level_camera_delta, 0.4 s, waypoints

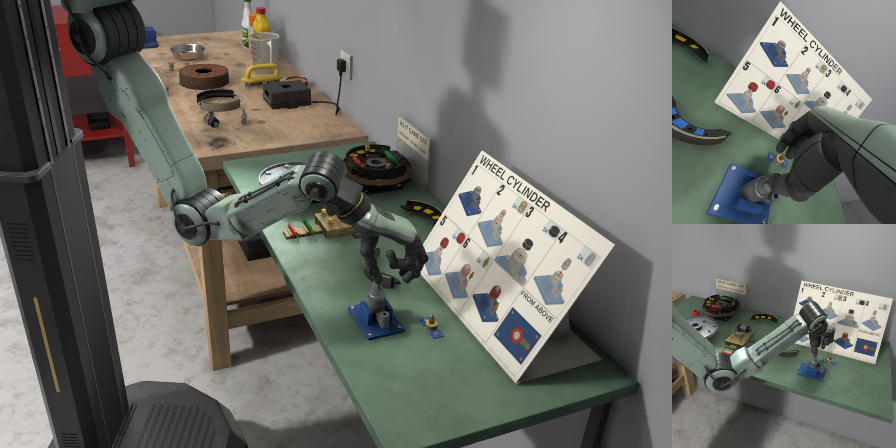R 121 737 1107, 8 100 -6, 98 -7 17, 35, tips 20 29 148, 31 83 150, 8 84 150, -13 48 79. Base. Camera 1728, 1 49 87, 100 -2 0

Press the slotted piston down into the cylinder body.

R499519500500500500501t500499500m500500500r500500500 B500500500
